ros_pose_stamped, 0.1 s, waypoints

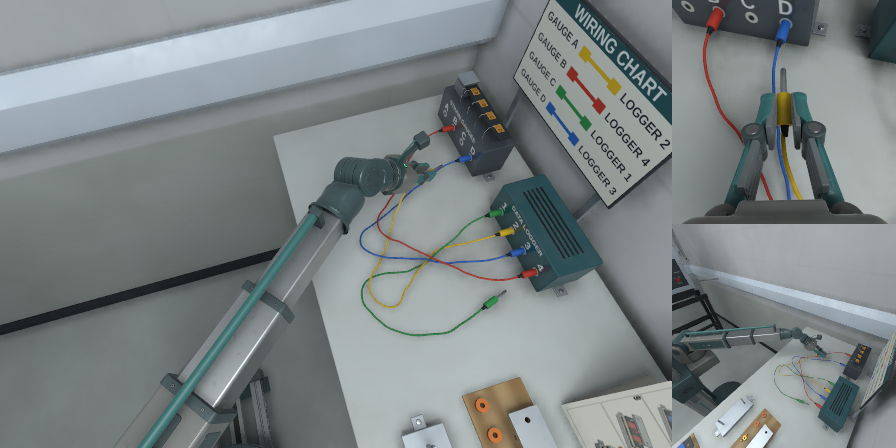R 593 -750 86, 23 -78 -58, -96 -27 -1, 12. Base. Camera 159 -438 804, 45 -10 -89, -28 -96 -4
pose: {position: {x: 0.5926, y: -0.7498, z: 0.0855}, orientation: {x: 0.709, y: -0.538, z: 0.366, w: 0.272}}
gripper: {position: 0.0125}
base: {forward: 0.0000, left: 0.0000, turn_left: 0.000}

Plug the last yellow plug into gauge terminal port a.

pose: {position: {x: 0.6538, y: -0.7691, z: 0.0875}, orientation: {x: 0.687, y: -0.566, z: 0.355, w: 0.285}}
gripper: {position: 0.0000}
base: {forward: 0.0001, left: 0.0000, turn_left: -0.001}
